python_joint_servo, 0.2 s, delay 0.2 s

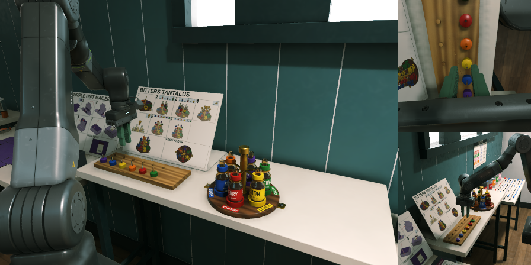R joints -37 38 81 0 62 123, 514 255 127, 0 -1 -100, -100 -7 0, 20. Torso joints 476. Base. Camera -147 -441 494, 81 47 -35, 49 -87 -2
arm.servo_j([-0.638, 0.659, 1.411, -0.003, 1.076, 2.141])
arm.gripper.move(0.020)
torso.move(0.476)
base.move(0.000, 0.000, 0.000)

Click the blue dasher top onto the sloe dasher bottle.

arm.servo_j([-0.747, 0.764, 1.325, 0.002, 1.053, 2.247])
